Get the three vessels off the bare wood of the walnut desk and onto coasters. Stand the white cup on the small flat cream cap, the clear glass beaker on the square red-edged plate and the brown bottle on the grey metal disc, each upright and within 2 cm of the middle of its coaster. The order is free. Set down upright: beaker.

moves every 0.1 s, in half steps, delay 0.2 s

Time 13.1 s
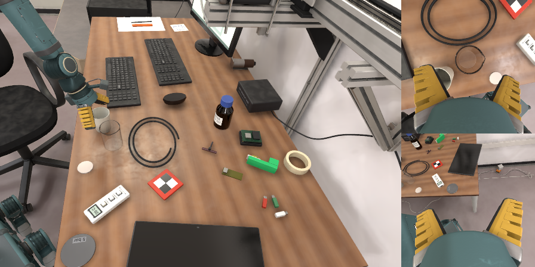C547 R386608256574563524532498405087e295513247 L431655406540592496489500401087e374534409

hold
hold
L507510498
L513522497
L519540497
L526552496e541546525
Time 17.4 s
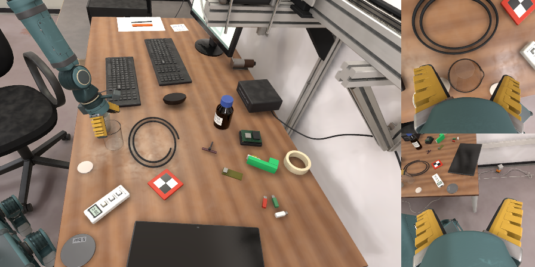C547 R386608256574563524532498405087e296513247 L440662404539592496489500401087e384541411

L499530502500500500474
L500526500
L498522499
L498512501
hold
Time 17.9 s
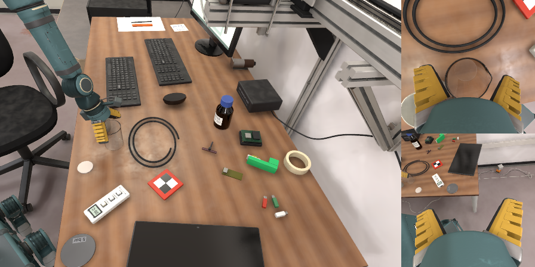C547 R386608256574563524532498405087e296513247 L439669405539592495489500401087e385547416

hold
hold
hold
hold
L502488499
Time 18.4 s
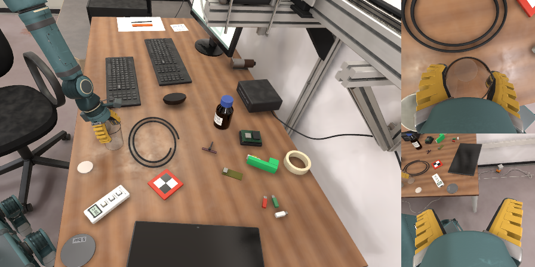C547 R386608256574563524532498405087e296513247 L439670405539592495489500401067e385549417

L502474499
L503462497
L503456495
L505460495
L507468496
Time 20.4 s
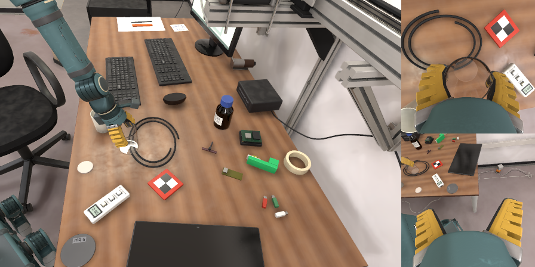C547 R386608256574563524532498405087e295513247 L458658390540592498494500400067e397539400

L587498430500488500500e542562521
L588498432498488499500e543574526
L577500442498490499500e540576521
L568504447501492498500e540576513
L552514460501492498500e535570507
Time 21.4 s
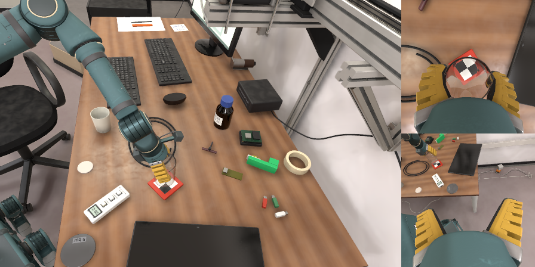C547 R386608256574563524532498405087e295513247 L491663364539592504510500401067e417570405

L500514500
L500506500e497514510
hold
hold
hold
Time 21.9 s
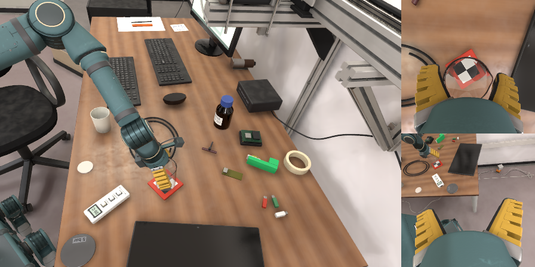C547 R386608256574563524532498405087e296513247 L492668363539592504511500401086e419577406

hold
hold
L498486501
L491472502
L481464509
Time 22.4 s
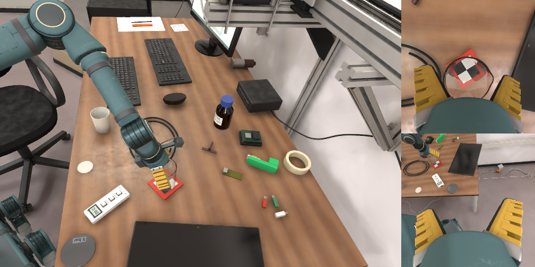C547 R386608256574563524532498405087e296513247 L492668363539592504511500401087e419577406

L468462519500498500500
L455464532500494500500
L442468541500488500500
L428474554498480501500e444442518
L420478562498476501500e438438515
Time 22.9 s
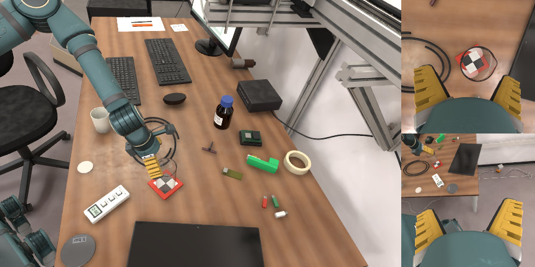C547 R386608256574563524532498405087e296513247 L482658370539592507516500401087e409565410

L416484567499474502500e436444514
L413488570499472502500e435448510
L413492570499472504500e434450506
L413494570499474504500e435452502
L413494570499474502500e436452498
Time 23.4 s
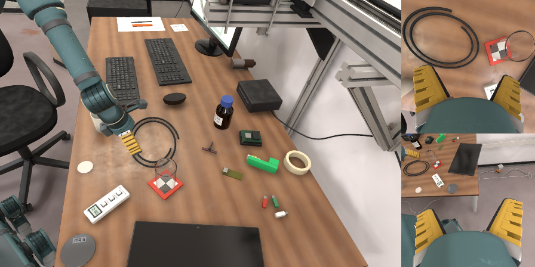C547 R386608256574563524532498405087e296513247 L462654385536592513537499407087e395552413

L411494572499472502500e438452492
L413494570499474502500
L415496571499474502500
L415500571499474504500
L418506568499474504500
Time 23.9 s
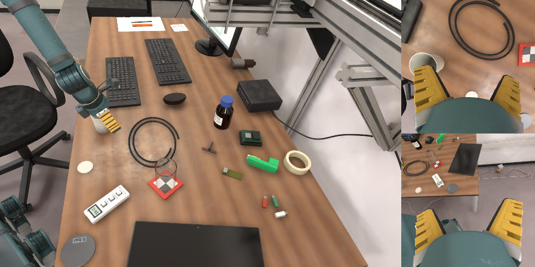C547 R386608256574563524532498405087e295513247 L436652406529593521560499420087e375538412

L433512557499480502500
L449518547500486500500e472506513
L472522530500492500500e484516521
L490524514
L498516506
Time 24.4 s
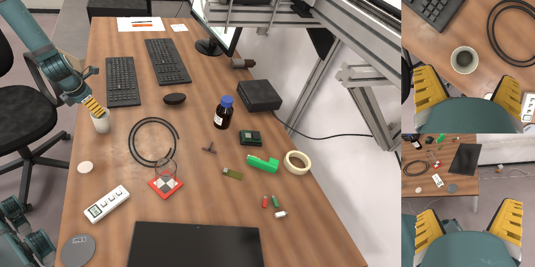C547 R386608256574563524532498405087e295513247 L421655419525594525572499431087e367536413

hold
hold
hold
L503512503
L507524506
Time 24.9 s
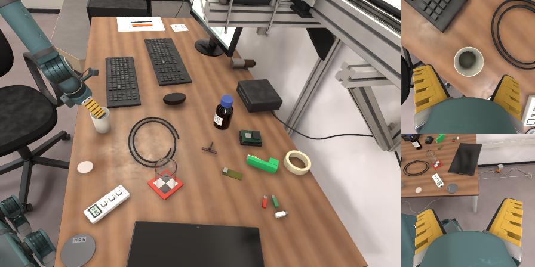C547 R386608256574563524532498405087e296513247 L420657421524594525572500431087e365539416

L512542511
L515552514
L513548512
L510538511500500500476
L506528508
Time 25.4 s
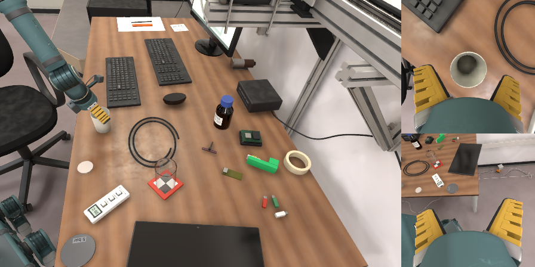C547 R386608256574563524532498405087e296513247 L423667423524594525572500431087e366549424

L505522505
hold
L502504501
hold
hold
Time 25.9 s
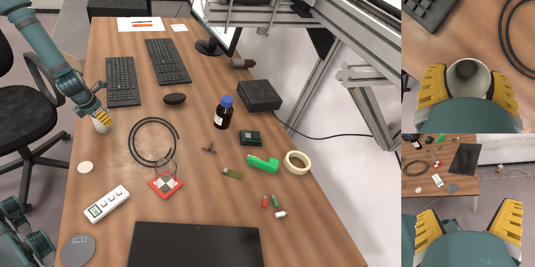C547 R386608256574563524532498405087e296513247 L424672425524594525572500431066e366558428

hold
L500502500500500500490
hold
hold
L500488500
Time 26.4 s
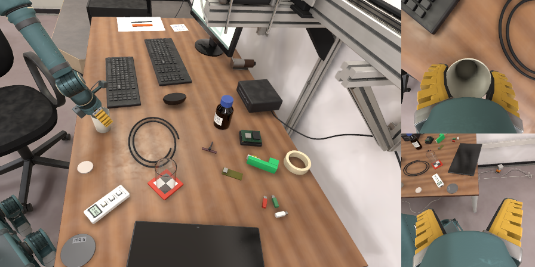C547 R386608256574563524532498405087e296513247 L424672425524594525572500431064e366558428

L499474498
L500462494e505454472
L500456492
L500460492
L500470492
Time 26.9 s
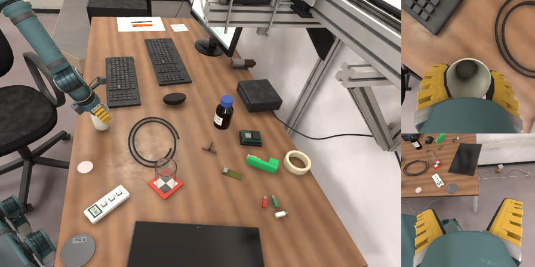C547 R386608256574563524532498405087e296513247 L424667424524594525572500431062e366553425

L499484496
hold
L500500500
hold
L501500498
L505500487
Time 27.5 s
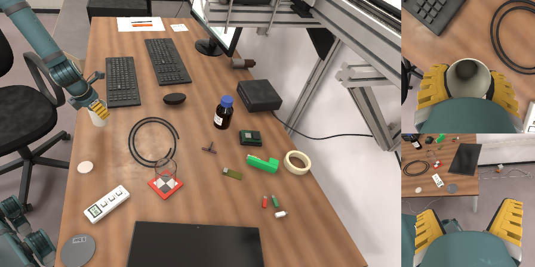C547 R386608256574563524532498405087e296513247 L424661423524594525572500431062e367545420

L511500472500498500500
L519500451500490500500
L523500436500482500500
L526500426500472500500e549522501
L525500420500466500500
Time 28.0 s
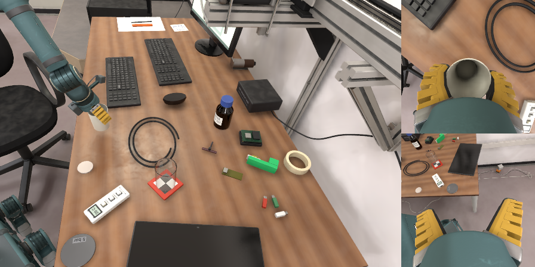C547 R386608256574563524532498405087e296513247 L427661415523594526576500434062e369547421

L523500421499466502500
L518500424499466502500
L512500431500468500500
L508500438500472500500
L502500447500476500500
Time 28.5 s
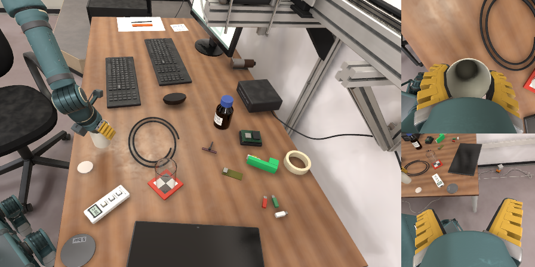C547 R386608256574563524532498405087e296513247 L433661395514594532592500460062e383554421

L496500453500480500500
L488500460500482500500
L479500468499482502500
L469502475500482500500
L462504480500480500500
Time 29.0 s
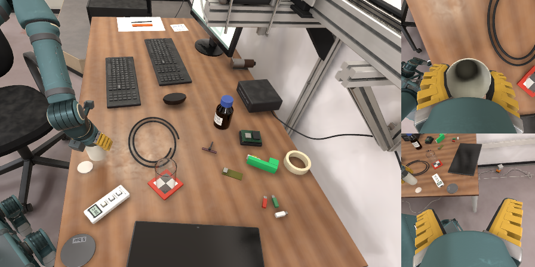C547 R386608256574563524532498405087e296513247 L431661382507594534598500479062e393560419

L459512481500480500500
L463520482499480502500
L472530489500482500500
L483534494500486500500
L493532496500490500500
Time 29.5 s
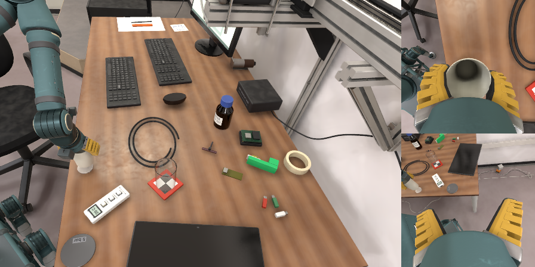C547 R386608256574563524532498405087e296513247 L421665376500594535600500499062e397566420

L499524498500496500517
L500516500
L499508502e496516509
hold
hold
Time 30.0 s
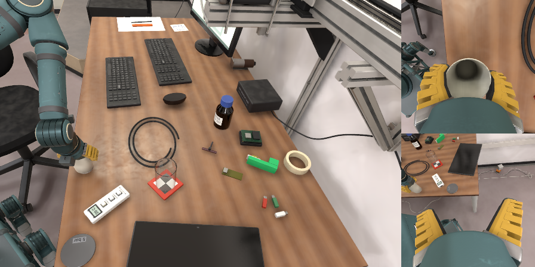C547 R386608256574563524532498405087e296513247 L420671376499594535600500503071e399572421

hold
hold
hold
hold
L501486498
L501470496
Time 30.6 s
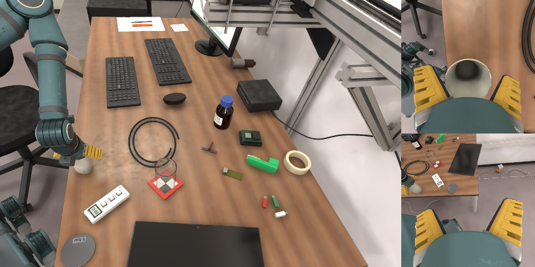C547 R386608256574563524532498405087e295513247 L420671376499594535600500503087e399574422

L505454497
L512444501501502498500
L525442509505506497500
L537448516507510496500
L550458523512514495500
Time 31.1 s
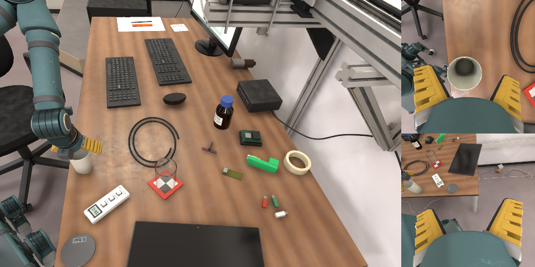C547 R386608256574563524532498405087e295513247 L423659376501593536600499501087e395561419

L560466530515518491500
L573478536517522490500
L585484545520524487500
L588492550520526487500
L590496550522526487500
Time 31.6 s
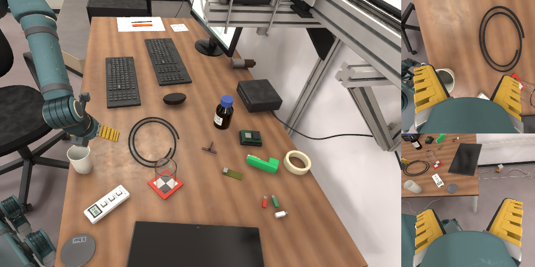C547 R386608256574563524532498405087e295513247 L438651384513588546599493485087e395555416

L590500550522526487500
L592502551522528485500
L592502551522528485500e518522503
L590502550521528485500e518524501
L591500549522528485500e515528504
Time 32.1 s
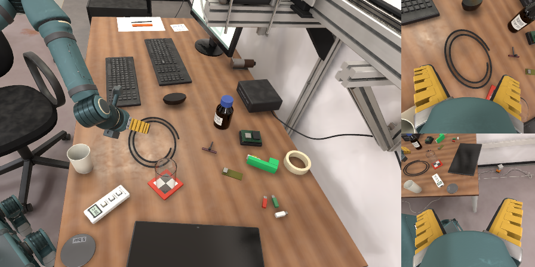C547 R386608256574563524532498405087e295513247 L462651397535575556591487460087e399559416

L590502550522528487500e515534504
L590502550520528487500e515534504
L592502551521528485500e517538505
L591502549521528485500e511554515
L591504549522528487500e507568520
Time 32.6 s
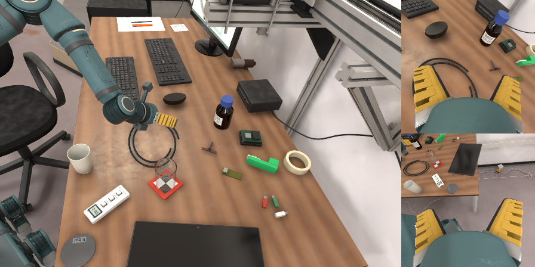C547 R386608256574563524532498405087e295513247 L486651410557558558577487437087e403567416

L590504550522528487500e509564515
L589502548521528485500
L591502549521528485500e513574507
L590504550520528487500e514578504
L586504549518522488500e521570491
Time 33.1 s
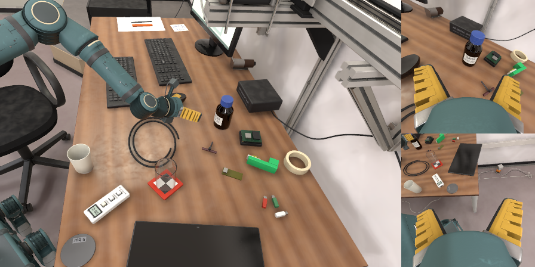C547 R386608256574563524532498405087e296513247 L513651425578538550555494417087e407585419

L576502543513516491500e527560482
L557502527507510496500e526542480
L534502519e519526482
L516504508501502498500e511512490
Le503506497
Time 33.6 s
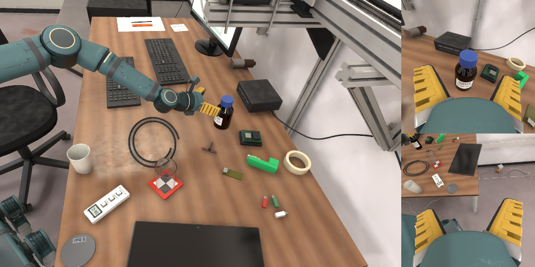C547 R386608256574563524532498405087e296513247 L530651434586528543544500410087e412597416

hold
L500500500
L501500502
L511504505
L523508508
L541514517
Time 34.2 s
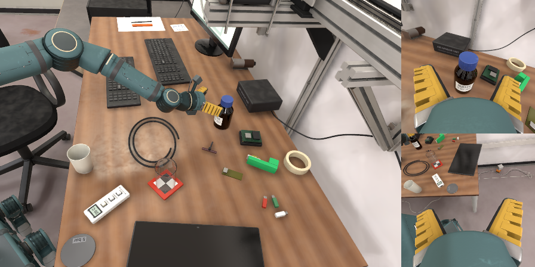C547 R386608256574563524532498405087e296513247 L532651435586527542544500410087e415600414

L552516522
L548516521
L539512516500500500460
L528508513500500500460
L520506509500500500460
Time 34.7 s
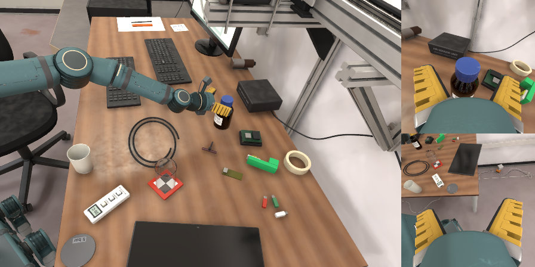C547 R386608256574563524532498405087e296513247 L542654440586528542544500410087e422609405

L511502505
L504500501500500500460
L500498500500500500465
L500500500
hold
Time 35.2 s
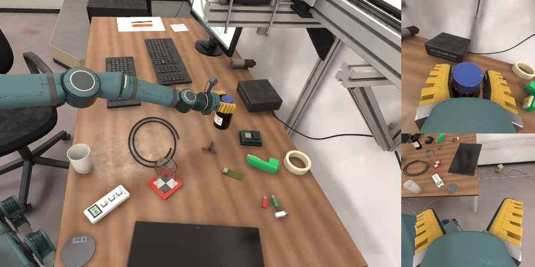C547 R386608256574563524532498405087e296513247 L546656442587528542544500410049e428616395

hold
hold
hold
L500488500
L498474499
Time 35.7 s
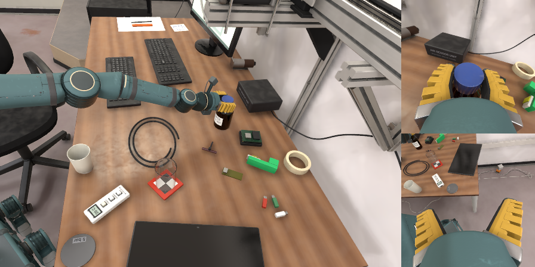C547 R386608256574563524532498405087e296513247 L546656442587528542544500410046e428616395

L496458499
L493454494
L494458492
L495468495
L497482497
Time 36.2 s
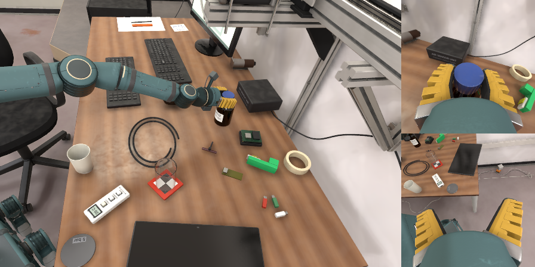C547 R386608256574563524532498405087e296513247 L545648441586528542544500410046e425606402

hold
L500498500
hold
hold
L498498499
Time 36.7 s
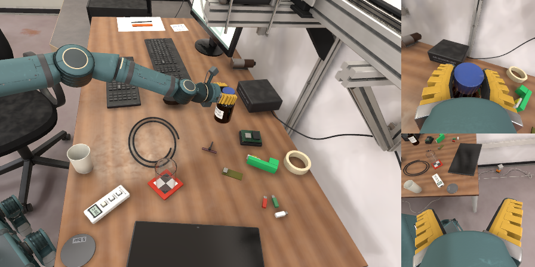C547 R386608256574563524532498405087e296513247 L545645440586528542544500410046e424604403

L489494493
L477492486
L456492472500502500500
L436494461500506500500
L419496448500516500500
L412498442500524500500e421458564
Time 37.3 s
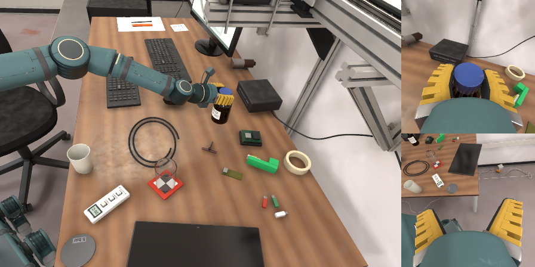C547 R387608256574563524532498405087e296513247 L538644436587528541543500410046e415597413

L407498438500530500500e418464559
L407498436500532500500e416478554
L408498439501534498500e417492549
L408500439501534498500e417496542
L405500436500534500500
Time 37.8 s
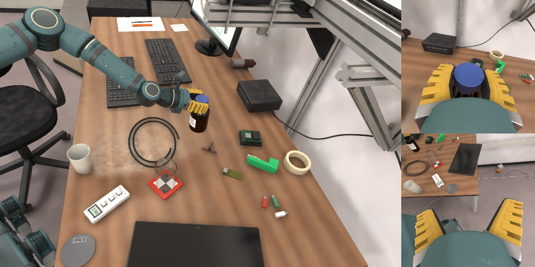C547 R386608256574563524532498405087e296513247 L514643420594528520521500402046e394589428

L407498436500534500500
L409500435500534500500
L411500429498536499500e422514523
L414500424498536499500
L421500422500534500500
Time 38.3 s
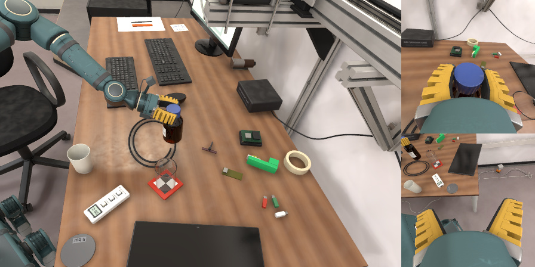C547 R386608256574563524532498405087e296513247 L492643405596528495494500400046e376589435

L425500416500534500500
L430500413500534500500
L433500408500534500500
L438500403500536500500e483522502
L445500401500534500500e500516500
